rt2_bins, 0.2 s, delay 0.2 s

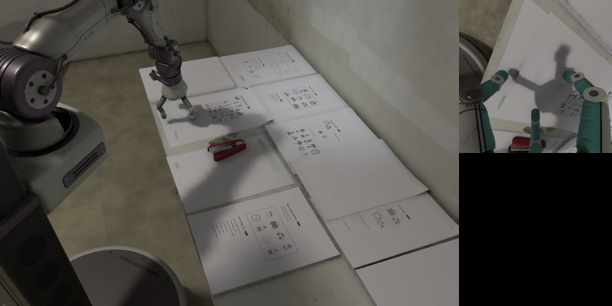R 519 4 37, 18 0 -98, 71 -69 13, 86, tips 0 -50 123, 43 25 124, -43 25 123. Camera -283 -558 776, 65 32 -69, 44 -90 0

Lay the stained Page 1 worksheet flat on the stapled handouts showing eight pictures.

0 129 129 124 127 140 128 62 128 128 128 128 128 128 128 128 128
